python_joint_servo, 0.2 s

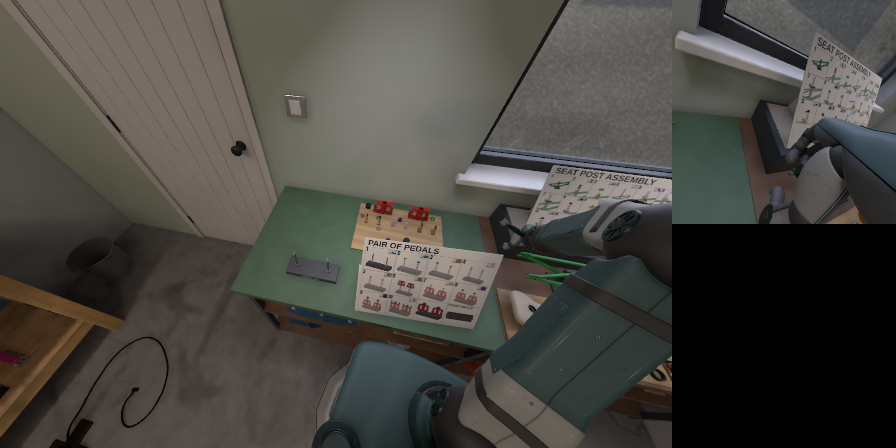R joints 17 33 108 -3 18, 640 -153 210, 14 15 -98, 85 -52 5, 20, tips 17 22 106, 17 72 107, 6 43 74. Torso joints 713. Base. Head 25 52. Camera 8 205 858, 56 26 -79, 42 -91 0
arm.servo_j([0.299, 0.580, 1.890, -0.045, 0.310])
arm.gripper.move(0.020)
arm.move_thumb(0.017, 0.022, 0.106)
arm.move_index(0.017, 0.072, 0.107)
arm.move_middle(0.006, 0.043, 0.074)
torso.move(0.713)
base.move(0.000, 0.000, 0.000)
head.move(0.436, 0.908)

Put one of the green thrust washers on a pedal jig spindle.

arm.servo_j([0.225, 0.676, 1.811, -0.070, 0.344])
arm.move_middle(0.006, 0.043, 0.075)
